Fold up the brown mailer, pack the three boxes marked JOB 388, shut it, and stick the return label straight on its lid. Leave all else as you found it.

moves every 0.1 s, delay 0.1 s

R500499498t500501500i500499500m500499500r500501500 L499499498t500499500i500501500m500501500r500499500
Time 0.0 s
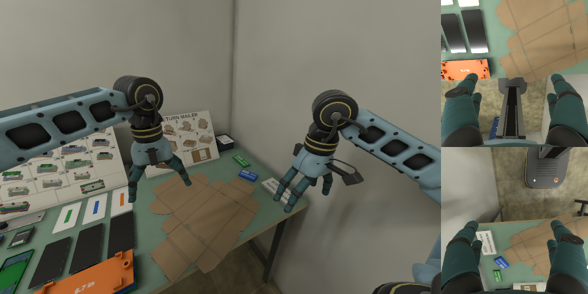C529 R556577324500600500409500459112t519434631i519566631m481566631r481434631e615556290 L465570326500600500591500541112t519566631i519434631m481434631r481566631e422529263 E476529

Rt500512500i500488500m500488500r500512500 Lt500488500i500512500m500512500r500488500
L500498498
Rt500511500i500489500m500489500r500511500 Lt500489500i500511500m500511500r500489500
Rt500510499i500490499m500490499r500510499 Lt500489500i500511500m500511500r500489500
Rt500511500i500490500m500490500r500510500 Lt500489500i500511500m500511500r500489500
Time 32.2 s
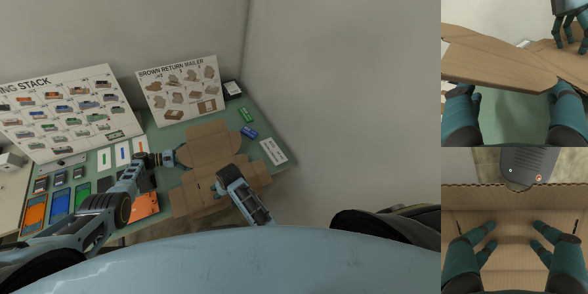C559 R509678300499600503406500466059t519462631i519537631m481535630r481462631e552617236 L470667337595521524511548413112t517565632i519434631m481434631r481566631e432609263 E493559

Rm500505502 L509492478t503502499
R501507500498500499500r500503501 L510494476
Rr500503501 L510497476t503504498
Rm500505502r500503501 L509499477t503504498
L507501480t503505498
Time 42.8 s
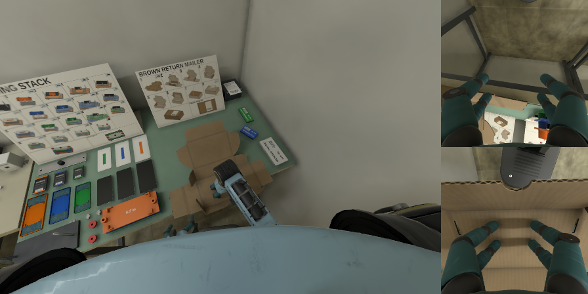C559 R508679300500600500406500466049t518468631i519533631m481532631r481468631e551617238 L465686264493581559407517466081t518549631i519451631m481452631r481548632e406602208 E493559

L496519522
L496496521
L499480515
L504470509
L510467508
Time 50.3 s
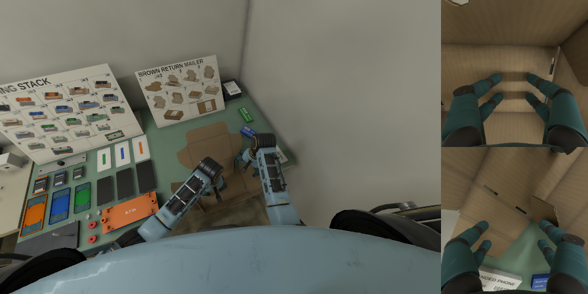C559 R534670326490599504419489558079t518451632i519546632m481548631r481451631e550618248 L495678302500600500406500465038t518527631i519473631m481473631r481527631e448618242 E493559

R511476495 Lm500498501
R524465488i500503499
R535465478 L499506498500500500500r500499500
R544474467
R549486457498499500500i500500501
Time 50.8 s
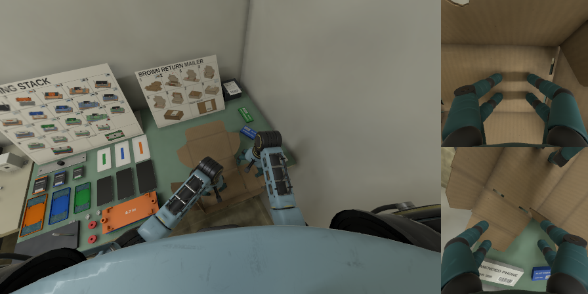C559 R539660321489599504420489558082t518451632i519549631m481548631r481451631e555618242 L495678302500600500406500465038t518527631i519473631m481472631r481528631e448618242 E493559

R551496450496495500500i500499500 Lr500499500
R550503446494491499500e526493457
R546509445491487499500e526491460
R542517447490485499500 Lm500499500
R533528457491486499500
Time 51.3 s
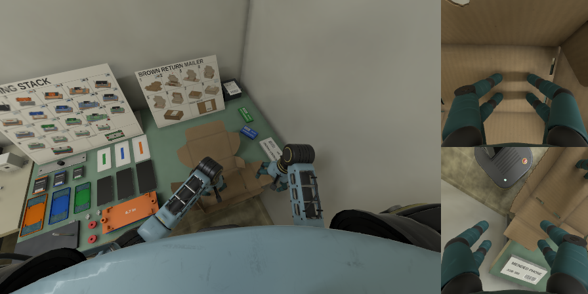C559 R558660301489599497414492551081t518451632i519548631m481548631r481451631e565616226 L495678302501600501406501465038t518527631i519473631m481472631r481528631e448618242 E493559

R520542472
R505542490 L498506498t500500501r500498501
R493529506
R485512516
R481501521 Lm500501500
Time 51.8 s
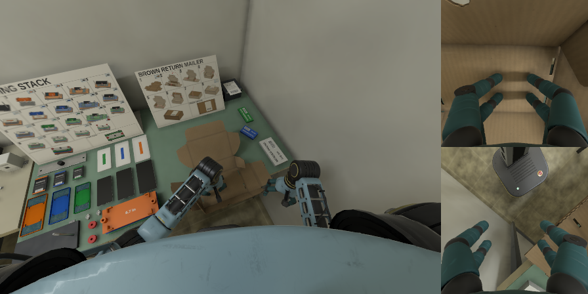C559 R563673294490599490410496543081t518451632i519548631m481548631r481451631e568615224 L495678302500600500406500465038t518527631i519473631m481472631r481528631e448618242 E493559

R479496521i500501500 Li500500499m500501500r500498500
R476493520i500503500 Lt501501500
R474491516e486505517
R472490511i500504500
R471492504
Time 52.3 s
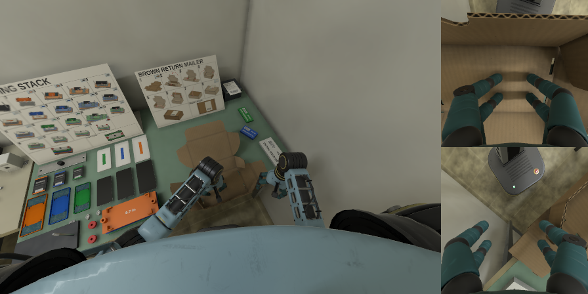C559 R555671301491599489410496543080t518451632i519547631m481548631r481451631e564617231 L495678302500600500406500465038t519527631i519473631m481472631r481528631e448618242 E493559

R471494498i500504500 Lm500501500
R472498492 Li500500501r500497500
R473502487
R478503486
Lt500501500
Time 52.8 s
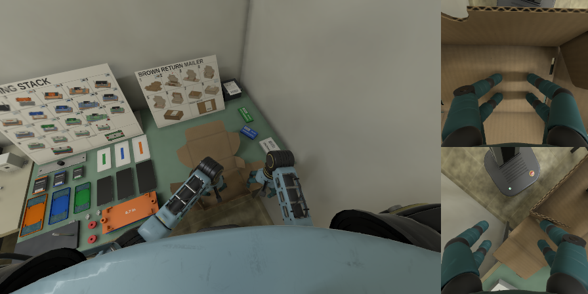C559 R545670300491599490410496543081t518451632i519548631m481548631r481451631e560617230 L495678302500600500406500465038t519527631i519473631m481472631r481528631e448618242 E493559

hold
R498501498i500502499 Lm500502500
hold
Ri500501499
Lt499502501
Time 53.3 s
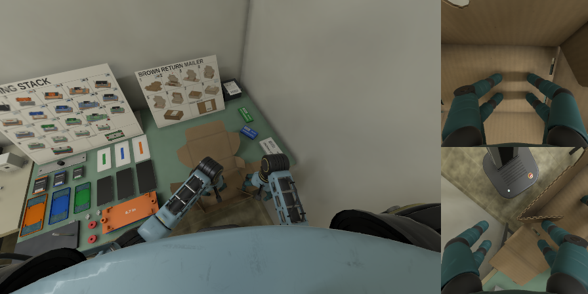C559 R542670298491599490410496543084t518451632i519551631m481548631r481451631e559616228 L495678302500600500406500465038t519527631i519473631m481473631r481528631e448618242 E493559

R504494503i500499500
R511484510 Lr500497500
R519473513502497500500
R524464510506493501500 Lr500497500
R527469504513485503500i500499501e521495484
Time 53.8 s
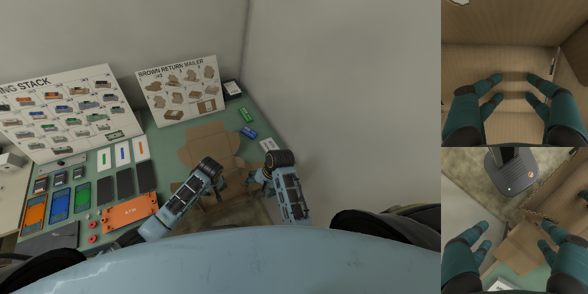C559 R547664301490599492409495540083t518451632i519550631m481548631r481451631e562617230 L495678302500600500406500465038t518527631i519473631m481473631r481527631e448618242 E493559

R532486498522477505500
R534505494529469506500 Li500499500
R535518492533465507500i500499500
R531528493536464506500e541463445 Lm500500501
R525538495538465506500e538463457
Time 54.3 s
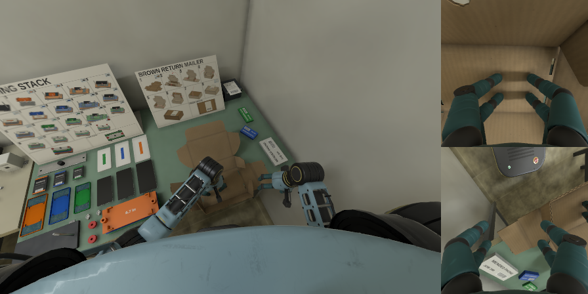C559 R559665301479595521402479497082t518451632i519549631m481548631r481451631e576608213 L495678302500600500406500465038t518527631i519473631m481473631r481527631e448618242 E493559

R518548497536469504500e534472474
R512556499530476503500e530484494 Lm500499500
R507560501521485501500e520497509 Lt500502500
R503561502512493500500e509508519
R497551507506497499500e499515523 Li500501500r500499500
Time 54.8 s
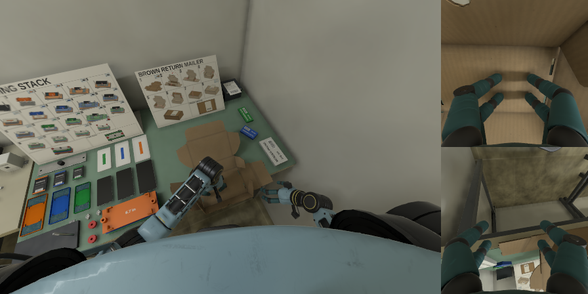C559 R562683301463582544410482459081t518451632i519548631m481548631r481451631e586602208 L495678302500600500406500465039t518527631i519472631m481474631r481526631e448618242 E493559

R492532515
R489508519
R491487515
R491474508 Lm500498500r500499500
R490468501 Lt501501501m500498501
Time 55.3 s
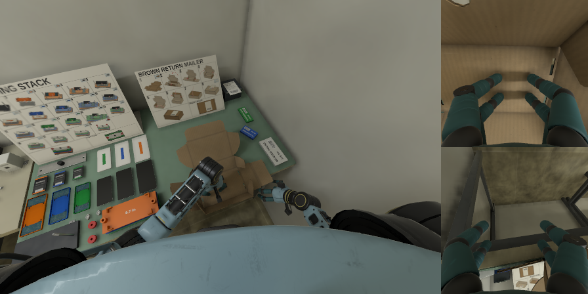C559 R560689306463580547411484457081t518451632i519548631m481548631r481451631e585606215 L495678302500600500406500465039t518527631i519473631m481474631r481527631e448618242 E493559

R485467497e490494484 Lr500499500
R479469494m500502500 Lm500498501
R474473492
R470478490 Lm500497501
R473483491m500504499 Lr500500501
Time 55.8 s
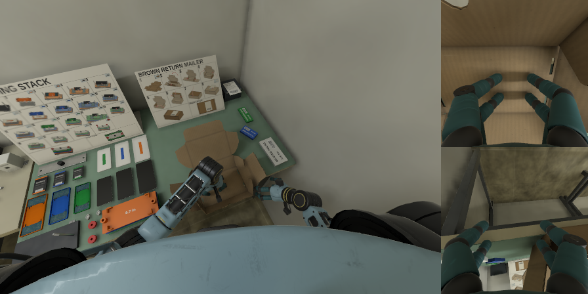C559 R552678304463581547411484457081t518451632i519548631m481546632r481451631e581604208 L495679303500600500406500465038t519527631i519473631m481474631r481526631e448618242 E493559

Li500500501
R495496499m500506499 Lr500501501
R510503502m500507499 Lr500501500
R522505503m500508499e515499505 Lm500497500
R530502501m500508499 Lr500502500
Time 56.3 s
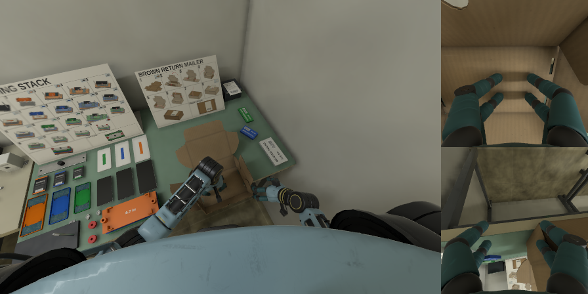C559 R551676303463580547411484458081t518451632i519548631m481547631r481451631e579604207 L495678302500600500406500466038t519527631i519473631m481473631r481526631e448618242 E493559

R532494496
R530483488
R523479486m500501500 Lt500501500i500499500r500502500
R514484489m500497501
Rm500496501
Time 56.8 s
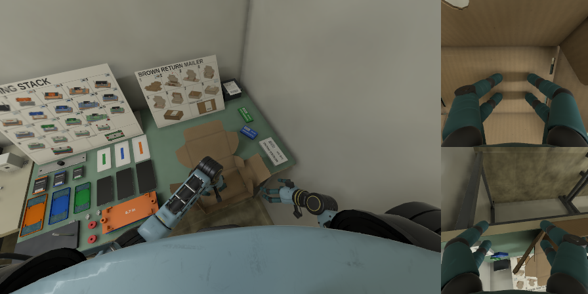C559 R562672300463580547411484458081t518451632i519548631m481552631r481451631e588598204 L495678303500600500406500465038t519527631i519473631m481471631r481526631e448618242 E493559

hold
Lm500500501r500503501
Lt500501501
Lm500501500
R492492496497500498500t500510500i500488500m500489500r500512500 L498499498m500501500
R479477490492501495500e480501490 L498486499i500499500
R466462484488502491500t500510500i500488500m500489500r500512500e470502487 L497472499
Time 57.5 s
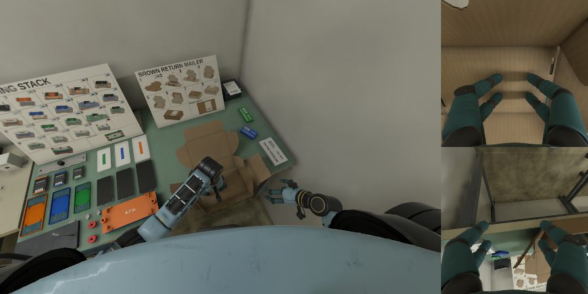C559 R562671299463581546411484458079t518452632i519547631m481548631r481452631e588597203 L495678302500600500406500465038t518527631i519473631m481471631r481527631e448618242 E493559

R459452481486503489500t500511500i500488500m500489500r500512500e466505489 L496461501t500499500m500501500r500500499
R457452488484503487500t500511500i500489500m500489500r500512500e467518507 L494458501r500499500
R456457503481503486500t500510500i500495500m500489500r500505500e468538535 L493458501
R457467522479502486500i500495500m500495500r500505500e466553568 L486464502499500500500i500501500r500499500
R459479540479502486500t500503499i500496499m500496499r500504499e462556595 L475473504498500500500t500500499
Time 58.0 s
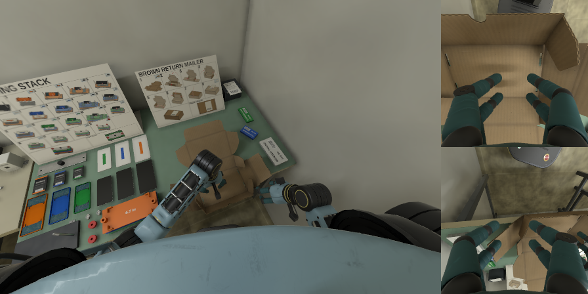C559 R546654295479594528408490463043t518471632i519530631m481530632r481470631e574606208 L493663303500600501406501465039t519527632i519472631m481472631r481528631e447618243 E493559

R464491553480501486500t500508498i500487497m500489497r500513497e461546606 L465483505497500500500
R470502561483500487500t500501500i500499500m500498500r500502500e463531606 L459489505497500499500
R477509564485499489500t500499500e468515599 L456492504497500499500
R481514565486499490500e471502592 L456493503497500499500
R487512554489500492500 L463495502
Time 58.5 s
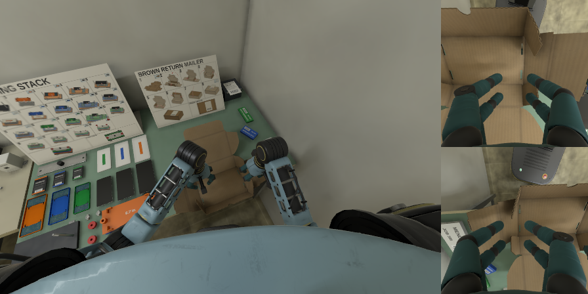C559 R535653315496600503406497466036t518474631i519526631m481526631r481475631e560618247 L480657304502600497406501465038t519527631i519473631m481473631r481528631e439617241 E493559

R492507534i500501500m500501500 L476497501
R497503516r500499500
hold
hold
hold
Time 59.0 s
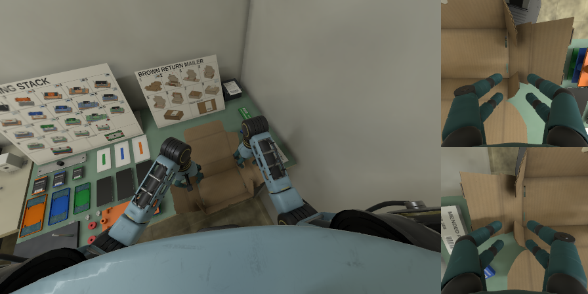C559 R532656326502600495406500466038t518473631i519527631m481527631r481473631e557617258 L472656304502600495406500466038t519527631i519473631m481473631r481528631e436617241 E493559

hold
hold
hold
L500500498
hold
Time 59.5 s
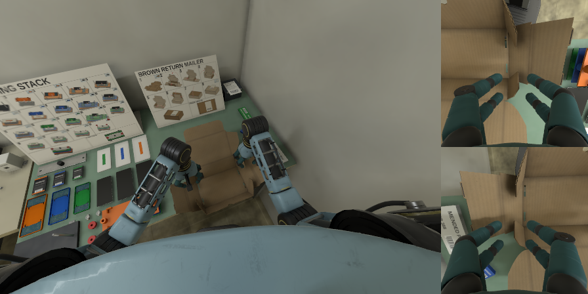C559 R532656326502600495406500466038t518473631i519527631m481527631r481473631e557617258 L472656304502600495406500465038t519527631i519473631m481473631r481528631e436617241 E493559

hold
hold
hold
R499509500497499499500t500502500i500496499m500496499r500504499 L499509499497500499500t500498500i500505499m500505499r500495499
R498518501494498498500t500510498i500484496m500483496r500516496 L498518498494499498500t500489497i500518495m500518495r500482495
R497526502491498497500t500503500i500494499m500494499r500506499 L497525498491499497500t500496500i500507499m500507499r500493499
